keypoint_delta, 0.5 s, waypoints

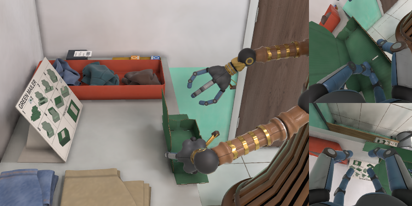R 215 863 1465, -75 66 -3, -30 -37 -88, 71, tips 0 -45 179, 46 0 179, 0 46 179, -46 0 179. L 152 933 1120, -11 56 82, 99 1 12, 139, tips 0 79 183, -28 -1 148, -3 -80 186, -24 0 178. Base. Camera 976, 1 53 85, 100 -2 0

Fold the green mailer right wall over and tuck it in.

R496595493479480508486475498t500500500i500500500m500500500r500500500 L502508500488494501517497505t500498500i499499500m499506500r484502505 B500500500
